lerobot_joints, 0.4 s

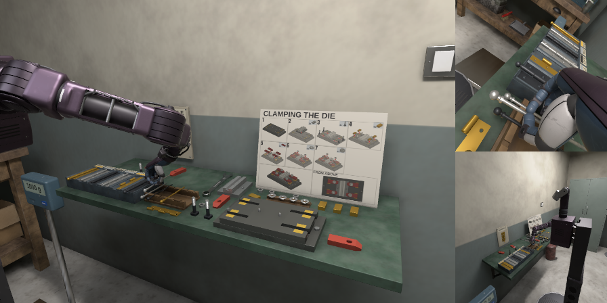R joints 52 57 -76 89 110 -61 -65, 408 -195 65, -19 2 -98, 8 100 0, 0, tips 14 31 90, 16 44 92, 6 36 58, -9 34 52, -18 33 47. Torso joints 782. Base. Camera -344 -832 469, 87 40 -29, 40 -92 -5
{"j1.pos": 51.8, "j2.pos": 56.8, "j3.pos": -75.9, "j4.pos": 89.3, "j5.pos": 109.8, "j6.pos": -61.1, "j7.pos": -65.3, "grip.pos": 0, "thumb_x.pos": 14.2, "thumb_y.pos": 31.1, "thumb_z.pos": 90.5, "index_x.pos": 15.8, "index_y.pos": 43.6, "index_z.pos": 92.2, "middle_x.pos": 5.7, "middle_y.pos": 36.3, "middle_z.pos": 57.5, "ring_x.pos": -8.7, "ring_y.pos": 34.5, "ring_z.pos": 51.8, "little_x.pos": -17.7, "little_y.pos": 33.2, "little_z.pos": 46.7, "t1.pos": 781.9, "forward.pos": 0.0, "left.pos": 0.0, "turn_left.pos": 0.0}

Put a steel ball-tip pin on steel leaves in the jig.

{"j1.pos": 54.1, "j2.pos": 53.7, "j3.pos": -82.8, "j4.pos": 107.4, "j5.pos": 96.9, "j6.pos": -51.2, "j7.pos": -41.7, "grip.pos": 0, "thumb_x.pos": 14.4, "thumb_y.pos": 33.2, "thumb_z.pos": 89.5, "index_x.pos": 16.2, "index_y.pos": 41.1, "index_z.pos": 90.8, "middle_x.pos": 5.6, "middle_y.pos": 36.2, "middle_z.pos": 57.4, "ring_x.pos": -8.9, "ring_y.pos": 34.8, "ring_z.pos": 51.7, "little_x.pos": -17.2, "little_y.pos": 33.2, "little_z.pos": 46.6, "t1.pos": 781.6, "forward.pos": 0.0, "left.pos": -0.2, "turn_left.pos": 0.0}
